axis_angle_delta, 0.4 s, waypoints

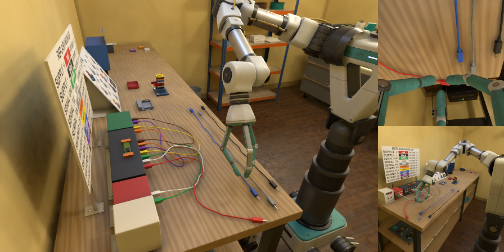R 511 82 91, 10 50 -86, -76 59 26, 19, tips 0 -16 200, 14 8 199, -14 8 199. Base. Camera 836 505 567, -28 -80 -53, -94 33 0

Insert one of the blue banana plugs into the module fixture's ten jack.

position: -4.1 0.9 -4.9; rotation: -0.04 0.03 1.00 10.8; gripper: 1.9; thumb: 0.0 0.0 0.0; index: 0.0 0.0 0.0; middle: 0.0 0.0 0.0
base: 0.0 0.0 0.0
